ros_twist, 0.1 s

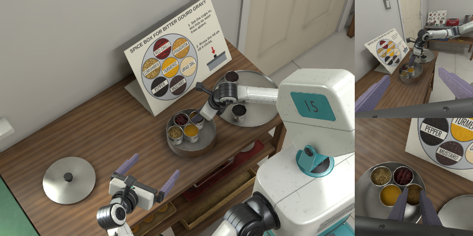R 584 30 63, 39 20 -90, 45 -89 0, 29. L 365 332 322, 45 -77 -44, -85 -52 4, 128. Base. Camera -332 661 1785, 46 -27 -84, -54 -84 -2

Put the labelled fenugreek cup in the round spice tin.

right_twist: {linear: {x: 0.008, y: 0.000, z: -0.009}, angular: {x: 0.00, y: 0.00, z: 0.00}}
right_gripper: {position: 0.024}
left_twist: {linear: {x: 0.000, y: 0.000, z: 0.000}, angular: {x: 0.00, y: 0.00, z: 0.00}}
left_gripper: {position: 0.128}
cmd_vel: {linear: {x: 0.000, y: 0.000}, angular: {z: 0.00}}
